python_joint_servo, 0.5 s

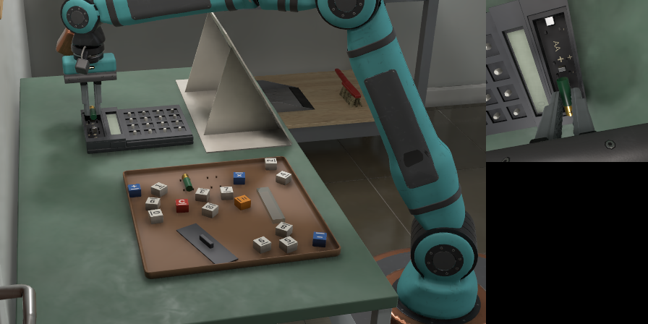R joints 23 20 83 0 77 64, 793 -315 56, 0 0 -100, 100 4 0, 13. Base. Camera 821 1364 791, -19 -86 -46, -98 21 2
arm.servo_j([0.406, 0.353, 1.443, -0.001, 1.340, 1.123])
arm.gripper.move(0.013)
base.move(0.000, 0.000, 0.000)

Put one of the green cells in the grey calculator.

arm.servo_j([0.405, 0.353, 1.447, 0.001, 1.339, 1.132])
arm.gripper.move(0.000)
